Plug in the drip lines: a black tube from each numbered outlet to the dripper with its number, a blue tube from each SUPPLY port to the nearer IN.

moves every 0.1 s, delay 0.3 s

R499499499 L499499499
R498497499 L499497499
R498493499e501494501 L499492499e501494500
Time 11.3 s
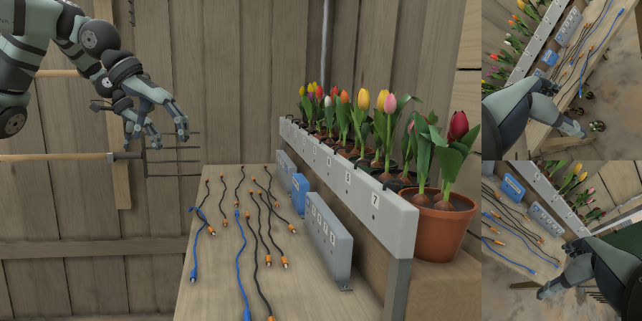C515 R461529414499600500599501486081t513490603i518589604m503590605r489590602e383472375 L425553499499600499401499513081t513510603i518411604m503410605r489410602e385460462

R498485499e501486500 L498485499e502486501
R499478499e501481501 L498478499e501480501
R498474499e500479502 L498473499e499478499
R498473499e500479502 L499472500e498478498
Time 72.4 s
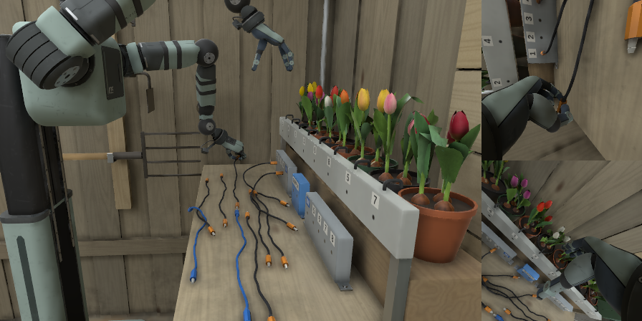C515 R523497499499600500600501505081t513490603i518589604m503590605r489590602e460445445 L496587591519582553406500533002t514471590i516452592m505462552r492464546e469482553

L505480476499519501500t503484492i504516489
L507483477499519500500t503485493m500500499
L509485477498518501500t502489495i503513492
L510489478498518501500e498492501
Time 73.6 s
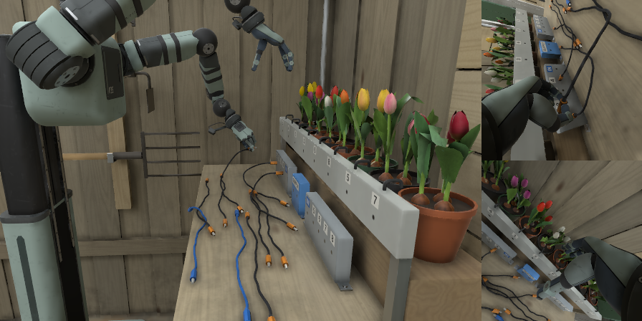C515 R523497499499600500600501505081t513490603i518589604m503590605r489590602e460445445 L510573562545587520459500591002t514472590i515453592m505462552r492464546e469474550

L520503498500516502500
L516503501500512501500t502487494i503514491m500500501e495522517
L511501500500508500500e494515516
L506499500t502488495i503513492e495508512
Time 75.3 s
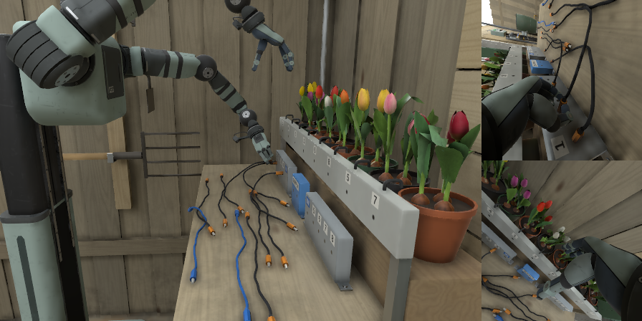C515 R523497499499600500600501505081t513490603i518589604m503590605r489590602e460445444 L525585557546589503494500600002t514472590i515453592m505462553r492464546e467496559

L506498498
L506498499
L506497498
L506497499t501485493i503515489
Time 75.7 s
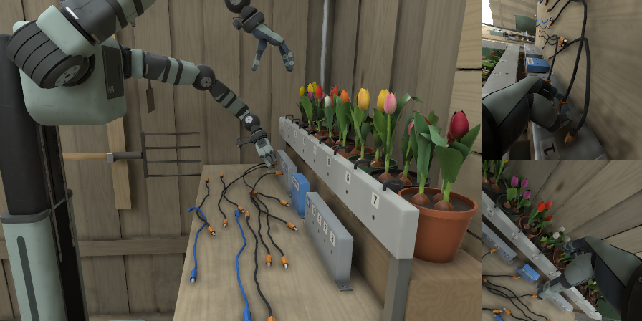C515 R523497499499600500600501505081t513490603i518589604m503590605r489590602e460445444 L529588557545589502495500600002t514472590i515453592m505462553r492464546e465503561

L505497499t501483491i504517487
Lt502480489i505519485
Lt502478488i504521483
Lt503477486i506522481
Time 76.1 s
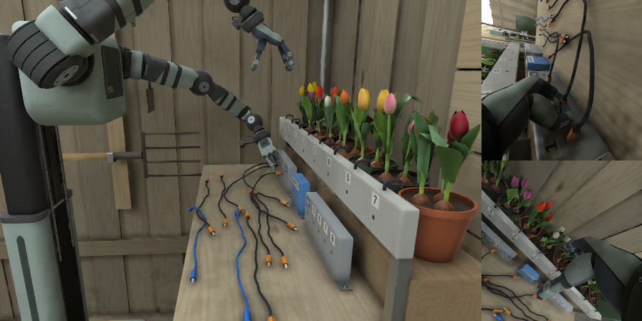C515 R522497499499600500600501505081t513490603i518589604m503590605r489590602e460445444 L531588557545589502495500600002t516472590i516453591m505462553r492464546e463508562

Lt503476485i506523479
L503496498
hold
hold
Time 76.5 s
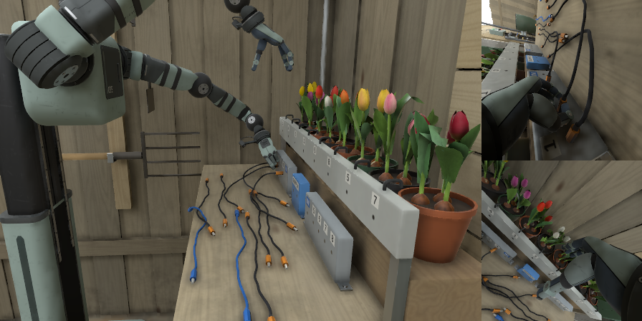C515 R522497499499600500600501505081t513490603i518589604m503590605r489590602e460445445 L531589557545589502495500600001t516471589i516453591m505462553r492464546e462510562

L500497498
L499497498t501487494i503514491
L499497498t500500499i500501500
L499497498t500501500i501500500
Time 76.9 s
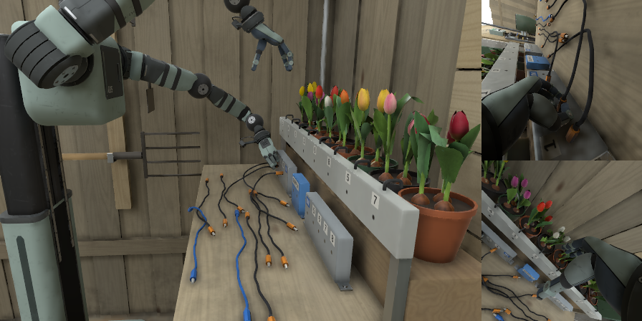C515 R522497499499600500600501505081t513490603i518589604m503590605r489590602e460445445 L531589557545589502495500600000t516470589i516453591m505462553r492464546e462510562

Li500500499
L496498498t500500499i500500499
L492497497t500501500
L489496497t500504500i500497500
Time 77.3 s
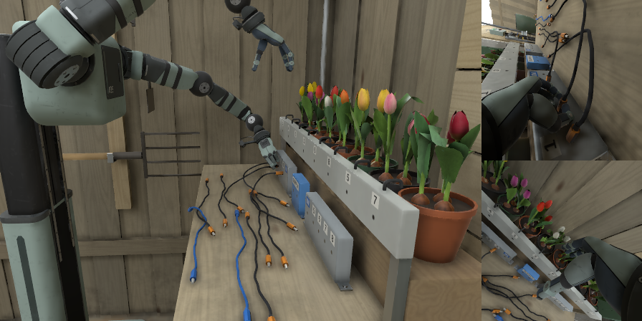C515 R523497499499600500600501505081t513490603i518589604m503590605r489590602e460445445 L531588557545589502495500600003t516473589i516451592m505462553r492464546e463508562

L487496498t500504500i500496500
L489496498
Lt499500501i499497500m500501504r500501503
Lm500500505r500503505
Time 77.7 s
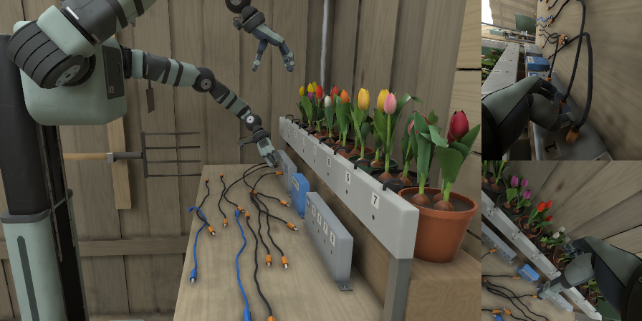C515 R523497499499600500600501505081t513490603i518589604m503590605r489590602e460445444 L529588557546589502495500600006t516474589i515450591m505462553r492464546e465504560

Lm500500505r500502506
Lm500500505r500501505
Lm500501504r500500504
Lm500501503
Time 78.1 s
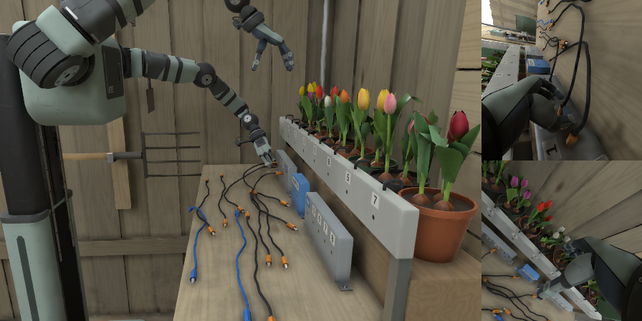C515 R523497499499600500600501505081t513490603i518589604m503590605r489590602e460445444 L527587557546589502495500600010t515476590i515445591m505463556r492465549e466500560

L497499498m500500502
L497499498r500500501
hold
hold
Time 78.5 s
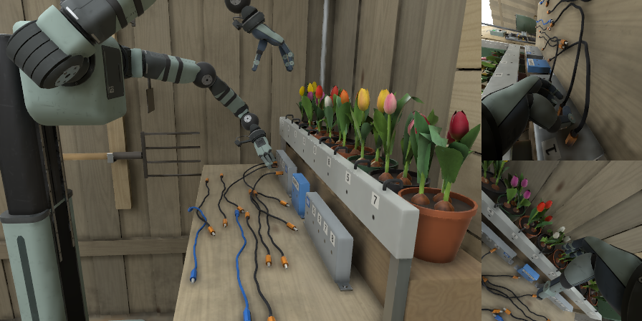C515 R523497499499600500600501505081t513490603i518589604m503590605r489590602e460445444 L527588557545589502495500600009t515476590i515445591m505464561r492466555e466501560

Lt500497500i501503500
L500499499t500495500i501504500
L499499499i501504500
Li500504500
Li500504500
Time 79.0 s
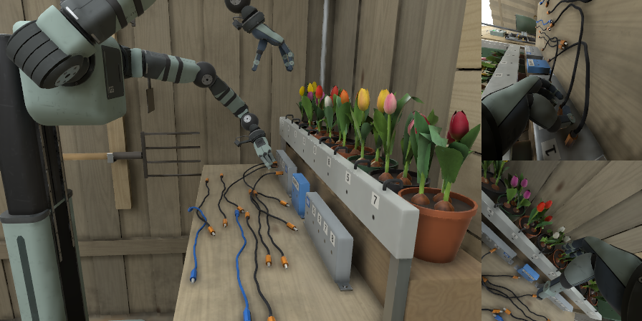C515 R523497499499600500600501505081t513490603i518589604m503590605r489590602e460445444 L527588557545589502495500600007t515475590i515446591m505463562r492466555e466500559

L499499498t500499500i500504500
L500499498t499498500i500505500
L500498498t500497500
L501497499t500501500i500500501
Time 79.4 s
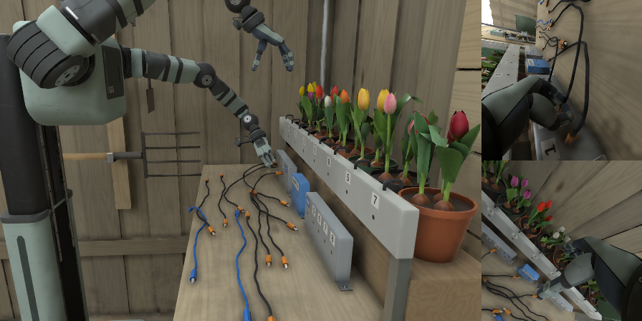C515 R523497499499600500600501505081t513490603i518589604m503590605r489590602e460445444 L527588557545589502495500600001t515471590i515451591m505463562r492466555e466501560

L504496499t501493497i502507496m500500499r500500499
L506497498t501486492i503513491m500500497r500500497
L508496498t502481489i504517487
L510496498t501482489i503517488m500500497r500500498
